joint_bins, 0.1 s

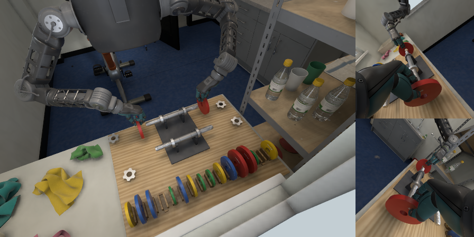R joints 12 48 -50 129 54 -59 -41, 310 -72 127, 17 1 -98, -8 100 0, 9, tips 17 32 124, 25 57 125, 8 57 125, -11 42 56. L joints -41 66 11 127 91 -59 -70, 279 295 134, 0 -1 -100, -9 100 -1, 9, tips 15 -33 125, 24 -57 126, 7 -58 125, -11 -42 56. Torso joints 488. Base. Camera 888 -11 788, -62 16 -77, 32 94 -7

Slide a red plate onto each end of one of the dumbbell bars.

127 128 129 128 131 131 126 0 128 128 128 128 128 128 128 128 128 128 128 128 131 128 125 128 129 129 128 0 128 128 128 128 128 128 128 128 128 128 128 128 128 128 128 128
